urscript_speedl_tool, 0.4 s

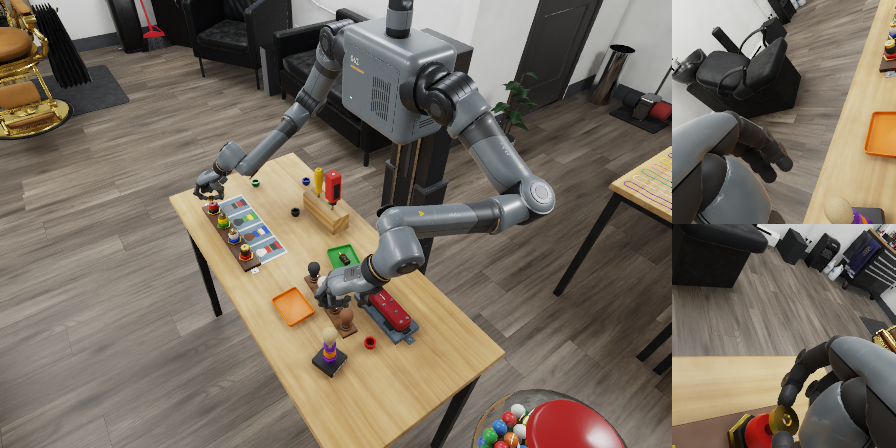R -437 992 1157, 0 100 -1, -99 0 17, 10, tips 17 27 107, 25 63 109, 6 44 68, -13 41 60. L 30 776 559, 0 100 0, 100 0 -9, 58, tips 17 -10 124, 27 -84 125, 6 -85 125, -13 -40 66. Base. Camera 1064, 1 69 72, 100 -1 0

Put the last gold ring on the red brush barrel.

speedl(in_tool([0.001, 0.000, 0.021, 0.00, 0.00, 0.00]), a=5) # right
rq_move(237) # right
set_thumb([0.000, 0.000, 0.000]) # right
set_index([0.000, 0.000, 0.000]) # right
set_middle([0.000, 0.000, 0.000]) # right
set_ring([0.000, 0.000, 0.000]) # right
speedl(in_tool([0.000, 0.000, 0.000, 0.00, 0.00, 0.00]), a=5) # left
rq_move(100) # left
set_thumb([0.000, 0.000, 0.000]) # left
set_index([0.000, 0.000, 0.000]) # left
set_middle([0.000, 0.000, 0.000]) # left
set_ring([0.000, 0.000, 0.000]) # left
set_base([0.000, 0.000, 0.000])
